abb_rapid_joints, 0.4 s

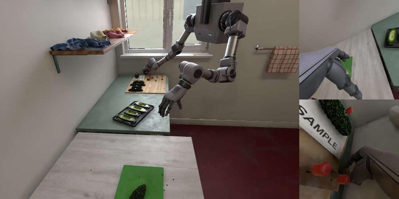R joints -2 38 44 -14 -33 48, 283 -757 26, -33 -37 -87, 75 -67 0, 6, tips 14 32 124, 22 61 126, 5 44 70, -11 40 62, -27 38 56. L joints 23 24 88 24 -74 -1, 592 425 239, 0 0 -100, -100 0 0, 96, tips 15 12 123, 26 -105 124, 5 -106 125, -16 -106 122, -40 -102 103. Torso joints 585. Base. Camera 940 1029 674, -32 -82 -47, -93 37 -3
T_ROB_R: MoveAbsJ [-1.9,37.9,44.1,-13.8,-32.6,47.7], vmax, fine, tool0;
T_ROB_R: g_MoveTo 6.0;
T_ROB_R: Set_thumb [14.4,31.6,124.2];
T_ROB_R: Set_index [21.7,61.2,126.0];
T_ROB_R: Set_middle [5.0,43.9,69.8];
T_ROB_R: Set_ring [-11.4,40.3,61.7];
T_ROB_R: Set_little [-27.1,37.5,55.8];
T_ROB_L: MoveAbsJ [22.9,23.6,88.1,23.8,-74.2,-0.8], vmax, fine, tool0;
T_ROB_L: g_MoveTo 96.0;
T_ROB_L: Set_thumb [15.0,12.0,123.1];
T_ROB_L: Set_index [25.9,-105.4,124.4];
T_ROB_L: Set_middle [5.0,-106.2,125.3];
T_ROB_L: Set_ring [-16.1,-106.3,121.7];
T_ROB_L: Set_little [-39.7,-102.0,103.2];
Set_torso [585.2];
Set_base [0.0,0.0,0.0];

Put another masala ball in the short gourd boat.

T_ROB_R: MoveAbsJ [-10.8,42.1,61.0,-7.3,-39.6,45.0], vmax, fine, tool0;
T_ROB_R: g_MoveTo 0.0;
T_ROB_R: Set_thumb [15.7,37.1,122.8];
T_ROB_R: Set_index [21.7,55.8,124.2];
T_ROB_R: Set_middle [5.0,43.9,67.3];
T_ROB_R: Set_ring [-11.4,41.3,59.3];
T_ROB_R: Set_little [-27.1,38.0,54.5];
Set_base [0.1,0.2,0.0];
